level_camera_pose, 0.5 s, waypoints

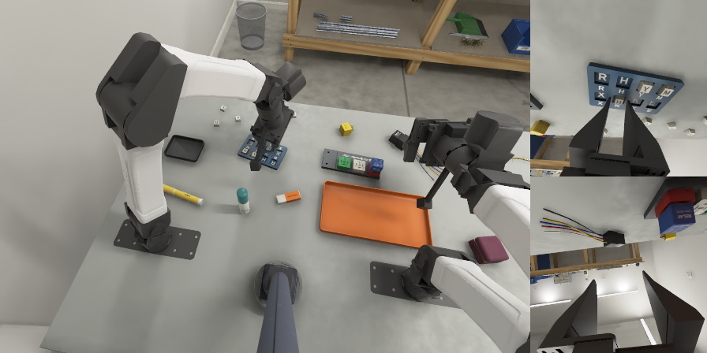R 378 519 392, 7 46 89, -100 5 5, 75. L 10 607 459, 12 95 29, -90 -1 43, 26. Camera 629, 0 86 51, 100 0 0
R595630348507546589400505505075 L503652365512595529410499543026

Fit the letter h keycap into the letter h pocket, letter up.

L502652364512595529410499543012
